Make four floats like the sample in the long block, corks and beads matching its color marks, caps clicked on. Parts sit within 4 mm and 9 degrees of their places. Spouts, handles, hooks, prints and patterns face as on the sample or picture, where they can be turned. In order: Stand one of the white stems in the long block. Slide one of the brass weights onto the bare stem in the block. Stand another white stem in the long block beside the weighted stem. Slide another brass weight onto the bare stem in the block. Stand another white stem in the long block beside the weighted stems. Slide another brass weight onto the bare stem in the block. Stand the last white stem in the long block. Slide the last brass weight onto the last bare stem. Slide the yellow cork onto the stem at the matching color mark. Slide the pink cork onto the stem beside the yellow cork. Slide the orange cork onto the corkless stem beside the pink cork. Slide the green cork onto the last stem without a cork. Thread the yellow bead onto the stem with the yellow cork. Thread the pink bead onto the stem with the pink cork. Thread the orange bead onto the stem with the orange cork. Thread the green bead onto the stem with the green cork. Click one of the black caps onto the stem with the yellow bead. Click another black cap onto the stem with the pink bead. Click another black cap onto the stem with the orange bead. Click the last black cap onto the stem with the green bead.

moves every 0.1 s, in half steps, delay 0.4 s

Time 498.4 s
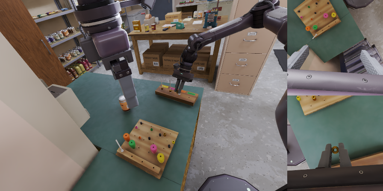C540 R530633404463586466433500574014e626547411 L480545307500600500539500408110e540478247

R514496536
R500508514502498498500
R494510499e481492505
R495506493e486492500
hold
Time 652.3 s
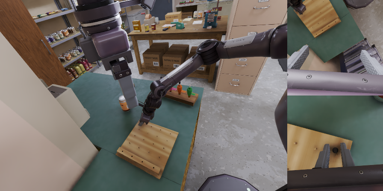C540 R465666376451587508517500599022e564572392 L480545307500600500539500408110e540478247

hold
hold
R504480499
R510462500
R532450509
R560446519
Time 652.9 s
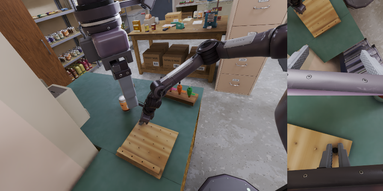C540 R465666376451587508517500599011e564572392 L480545307500600500539500408110e540478247

R579446528
R592454532e578468549
R596460534e586466543
R599466535
R596466534500502500500
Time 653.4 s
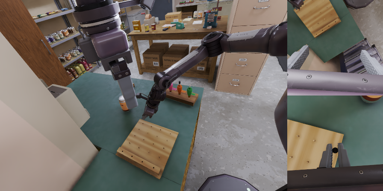C540 R474655380451587508517500599011e572566400 L480545307500600500539500408110e540478247

R598466533
R598466533
R596466534
R596466534
R598466533
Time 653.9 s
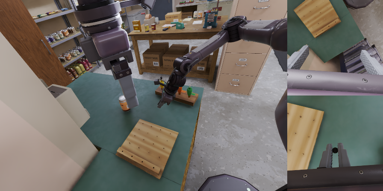C540 R501645390450586509518500598011e598558411 L480545307500600500539500408110e540478247

R596466534
R596466534
R597466536e602478454
R595466536e597484445
R586472533
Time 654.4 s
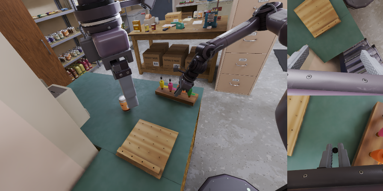C540 R528635400450586509518500598011e629550411 L480545307500600500539500408110e540478247

R574480531
R544494525
R513508518
R498510510
R492506503
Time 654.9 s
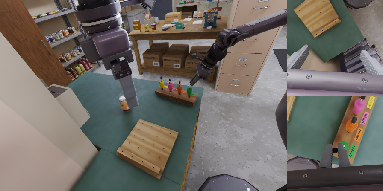C540 R553627411450586509518500598011e657544397 L481545307500600500539500408110e540479247

hold
hold
hold
R502498498
R498500498
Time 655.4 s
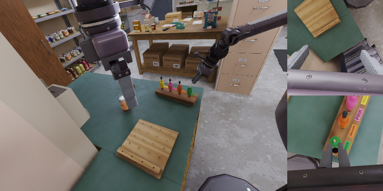C540 R555629415451587509518500598011e660543394 L480545307500600500539500408110e540479247

R486500500
R476500502
R476502502
R482504501
R490504500
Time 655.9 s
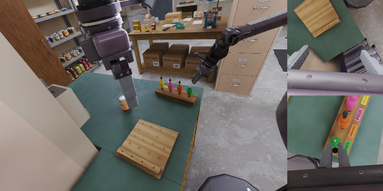C540 R555629414451587509518500598011e659543395 L480545307500600500539500408110e540479247

R498506498
R502510498
R502512498
R502512498
R502514498
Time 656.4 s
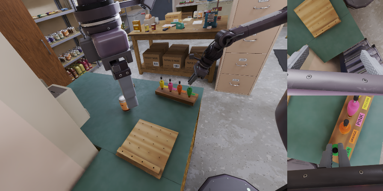C540 R550630415451587509518500598011e654544399 L480545307500600500539500408110e540479247

R500514498
R503516495
R505522495
R506528497
R506530499
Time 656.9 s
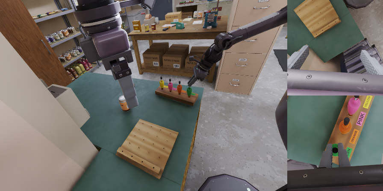C540 R550633416450586509518500598011e653544399 L480545307500600500539500408110e540479247

R506530499
R508528497
hold
R510514496
R510504496
